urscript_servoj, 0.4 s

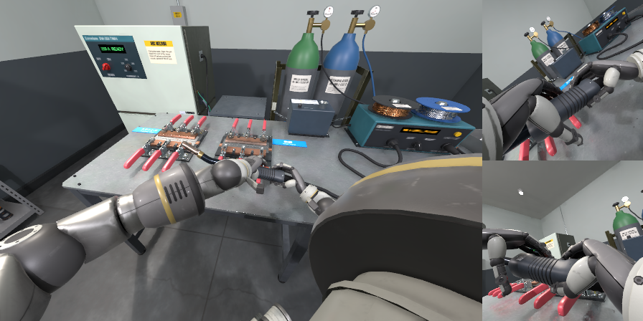R joints -23 30 23 109 -5 26 94, 458 -382 130, 79 58 -21, 57 -55 61, 35, tips 9 13 104, 17 61 105, 3 59 105, -11 56 102, -23 58 92. L joints 82 -6 -93 87 -147 38 -127, 475 -330 144, 6 -38 -92, -45 81 -37, 77, tips 13 5 104, 18 -85 105, 3 -84 106, -10 -84 102, -23 -83 89. Torso joints 232. Head -36 40. Camera 193 -50 541, 62 -45 -64, -58 -81 0
servoj([-0.4008, 0.5186, 0.4069, 1.9037, -0.0850, 0.4486, 1.6410]) # right
rq_move(146) # right
set_thumb([0.009, 0.013, 0.104]) # right
set_index([0.017, 0.061, 0.105]) # right
set_middle([0.003, 0.059, 0.105]) # right
set_ring([-0.011, 0.056, 0.102]) # right
set_little([-0.023, 0.058, 0.092]) # right
servoj([1.4362, -0.1048, -1.6225, 1.5115, -2.5689, 0.6560, -2.2231]) # left
rq_move(12) # left
set_thumb([0.013, 0.005, 0.104]) # left
set_index([0.018, -0.085, 0.105]) # left
set_middle([0.003, -0.084, 0.106]) # left
set_ring([-0.010, -0.084, 0.102]) # left
set_little([-0.023, -0.083, 0.089]) # left
set_torso([0.232])
set_head([-0.6212, 0.6991])

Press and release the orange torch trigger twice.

servoj([-0.3936, 0.5253, 0.4047, 1.8895, -0.0775, 0.4762, 1.6503]) # right
rq_move(194) # right
set_thumb([0.017, 0.059, 0.084]) # right
set_index([0.017, 0.041, 0.099]) # right
set_middle([0.004, 0.048, 0.101]) # right
set_ring([-0.010, 0.052, 0.101]) # right
set_little([-0.024, 0.058, 0.092]) # right
servoj([1.4449, -0.1143, -1.6249, 1.4949, -2.5516, 0.6481, -2.2323]) # left
rq_move(24) # left
set_thumb([0.012, 0.005, 0.104]) # left
set_index([0.018, -0.077, 0.107]) # left
set_little([-0.024, -0.084, 0.088]) # left
